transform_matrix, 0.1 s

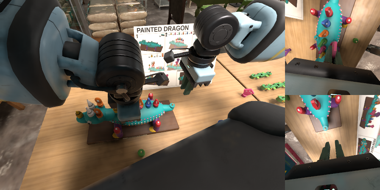R 382 -279 159, -1 -1 -100, 97 -24 0, 18. L 373 -63 158, 16 -5 -99, -96 24 -17, 5. Base. Camera 199 -29 473, 56 -24 -80, -39 -92 0
right matrix: 0.236 0.972 -0.007 0.382 0.972 -0.236 -0.008 -0.279 -0.009 -0.005 -1.000 0.159; gripper: 0.018
left matrix: -0.246 -0.956 0.158 0.373 -0.969 0.240 -0.050 -0.063 0.010 -0.165 -0.986 0.158; gripper: 0.005
base: 0.000 0.000 0.000

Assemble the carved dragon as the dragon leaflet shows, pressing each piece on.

right matrix: 0.236 0.972 -0.007 0.381 0.972 -0.236 -0.008 -0.279 -0.009 -0.005 -1.000 0.158
left matrix: -0.245 -0.956 0.158 0.373 -0.969 0.240 -0.050 -0.063 0.010 -0.166 -0.986 0.152; gripper: 0.000
